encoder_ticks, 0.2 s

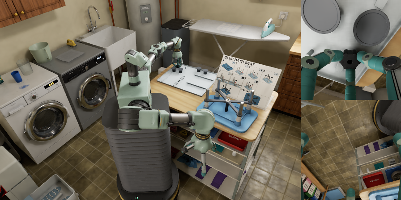R joints 3 134 -6 110 -75 89 74, 334 -455 1112, 0 0 -100, 0 100 0, 142, tips 0 -82 147, 71 41 147, -71 41 147. L joints 87 78 -96 38 -114 101 128, 337 771 878, 0 0 -100, -94 -34 0, 26, tips 0 20 147, 19 -11 147, -18 -11 146. Torso joints 328. Base. Camera 188 -1056 1952, -6 78 -63, 100 1 -9
2078,3570,1976,3296,1200,3059,2892,142,0,-82,147,71,41,147,-71,41,147,3034,2939,956,2482,748,3195,3504,26,0,20,147,19,-11,147,-18,-11,146,328,0,0,2048

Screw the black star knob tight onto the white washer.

2078,3570,1976,3296,1200,3059,2892,142,0,-82,147,71,41,147,-71,41,147,3111,2961,953,2553,667,3265,3511,11,0,11,143,9,-5,142,-8,-6,142,328,0,0,2048
